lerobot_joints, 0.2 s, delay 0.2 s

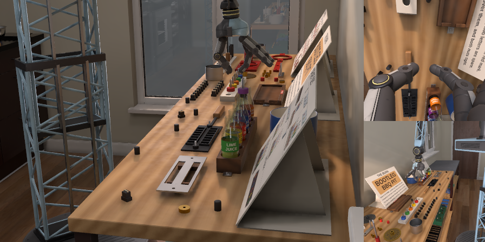R joints -50 54 -2 114 9 7 -3, 453 441 159, 6 5 -100, 72 69 8, 21, tips 0 -23 176, 30 125 157, 0 21 178, -30 125 157. Torso joints 862. Base. Camera 1930 -724 546, -81 51 -30, 54 84 -3
{"j1.pos": -50.3, "j2.pos": 54.4, "j3.pos": -2.1, "j4.pos": 113.7, "j5.pos": 8.9, "j6.pos": 7.4, "j7.pos": -3.2, "grip.pos": 14, "thumb_x.pos": 0.0, "thumb_y.pos": -23.3, "thumb_z.pos": 175.8, "index_x.pos": 30.3, "index_y.pos": 124.6, "index_z.pos": 156.9, "middle_x.pos": 0.0, "middle_y.pos": 20.9, "middle_z.pos": 177.9, "ring_x.pos": -30.3, "ring_y.pos": 124.6, "ring_z.pos": 157.2, "t1.pos": 861.8, "forward.pos": 0.0, "left.pos": 0.0, "turn_left.pos": 0.0}

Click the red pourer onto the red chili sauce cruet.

{"j1.pos": -62.3, "j2.pos": 56.6, "j3.pos": -3.0, "j4.pos": 114.1, "j5.pos": 13.7, "j6.pos": 4.2, "j7.pos": 3.7, "grip.pos": 14, "thumb_x.pos": 0.0, "thumb_y.pos": -23.2, "thumb_z.pos": 175.9, "index_x.pos": 30.3, "index_y.pos": 124.7, "index_z.pos": 156.8, "middle_x.pos": 0.0, "middle_y.pos": 20.9, "middle_z.pos": 177.4, "ring_x.pos": -30.3, "ring_y.pos": 124.3, "ring_z.pos": 157.4, "t1.pos": 861.8, "forward.pos": 0.0, "left.pos": 0.0, "turn_left.pos": 0.0}
